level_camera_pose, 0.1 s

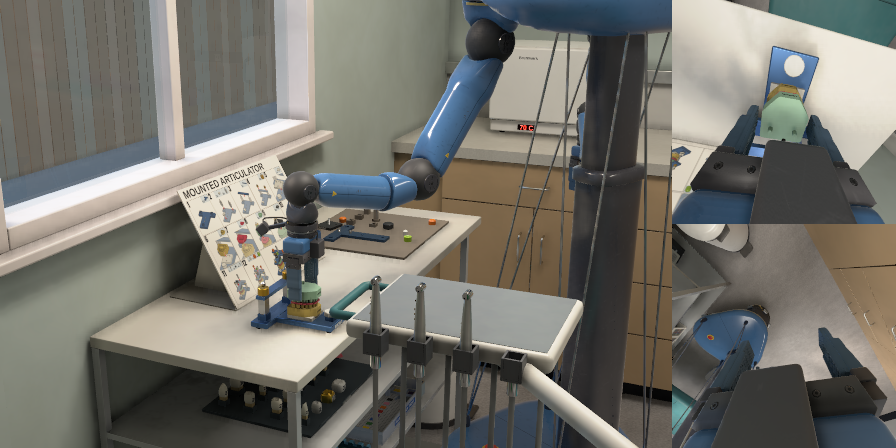R 771 680 2658, 0 100 0, 82 0 57, 94. L -77 684 1780, 0 100 0, -40 0 -92, 70. Base. Camera 1563, 0 29 96, 100 1 0
R693670915500600500582500557094 L481671695500600500460500408070 B500500500

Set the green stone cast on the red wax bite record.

L481671695500600500460500408074
